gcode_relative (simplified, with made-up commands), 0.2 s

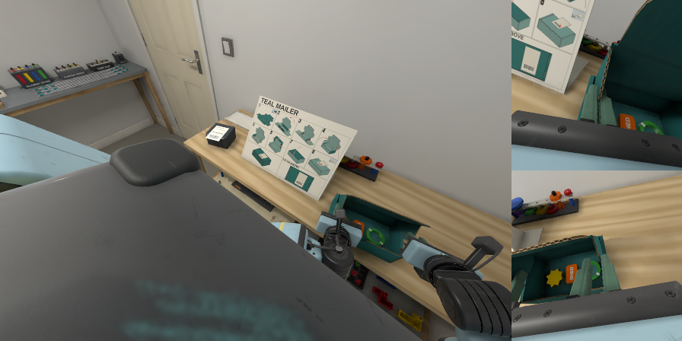R 512 -170 146, 78 15 -60, 17 -99 -2, 16. L 511 21 95, 93 22 -30, 24 -97 5, 2. Base. Head 40 49. Camera 110 51 610, 50 43 -75, 65 -76 0

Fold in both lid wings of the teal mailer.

T1 G91 G1 X2.6 Y-21.2 Z18.3 A-6.3 B5.9 C12.0 S15.8
T2 G91 G1 X-0.8 Y2.2 Z-0.2 A1.3 B0.3 C-1.9 S0.0
